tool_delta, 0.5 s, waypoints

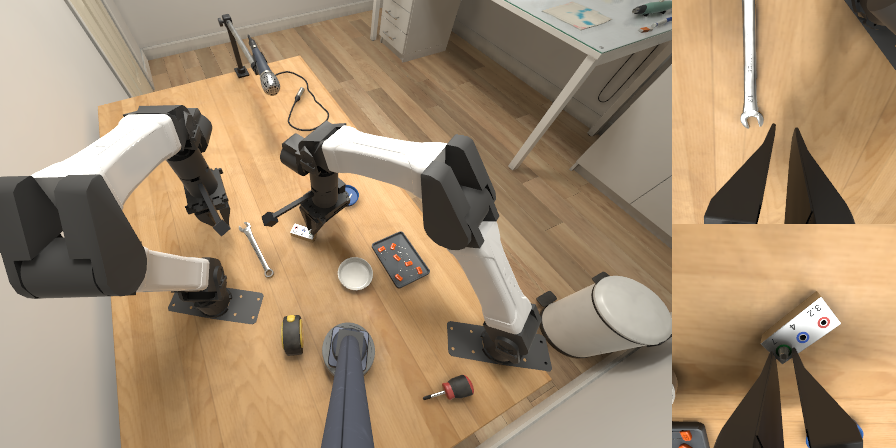R -58 599 362, -1 100 2, -66 -2 75, 15. L -250 546 336, 1 100 1, -91 2 -40, 16. Camera 631, 0 85 53, 100 0 0

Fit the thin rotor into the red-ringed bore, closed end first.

R499497490501500500499 L500500500501501500500
